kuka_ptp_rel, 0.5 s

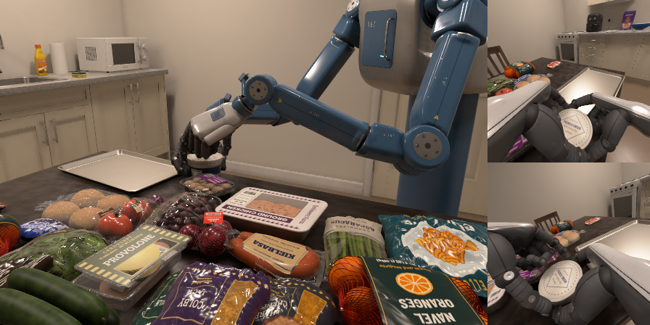R joints 28 13 -33 82 55 -44 33, 805 82 807, -8 81 -59, 100 10 0, 90, tips 21 10 177, 33 122 178, 8 120 178, -14 61 79, -31 59 72. L joints 29 23 -28 100 31 -67 48, 805 92 857, 6 -49 -87, -100 -10 -1, 74, tips 21 -1 177, 22 -129 178, 9 -62 103, -14 -57 92, -30 -56 83. Torso joints 386. Camera 1001 1211 1195, -26 -91 -31, -96 28 0

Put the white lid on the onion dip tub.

R: GRIP(74.9)
L: PTP_REL {A1 -0.35, A2 -0.17, A3 -0.15, A4 -0.57, A5 -0.25, A6 0.77, A7 -0.22}
L: GRIP(70.2)
L: SET_ring({ring_x 0.0, ring_y -0.4, ring_z -1.1})
